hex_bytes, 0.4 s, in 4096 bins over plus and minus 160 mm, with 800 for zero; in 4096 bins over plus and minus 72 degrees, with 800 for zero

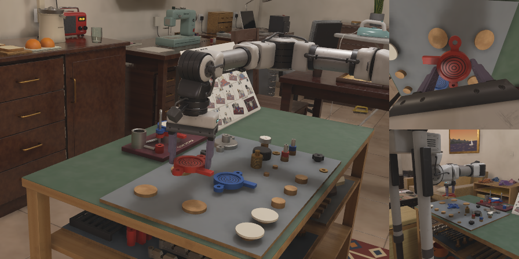R 13 401 1007, 0 100 0, -96 0 27, 75. Base. Camera 497, 2 31 95, 100 -6 0

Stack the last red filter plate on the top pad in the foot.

30FA586F98058017FE5AA800800800
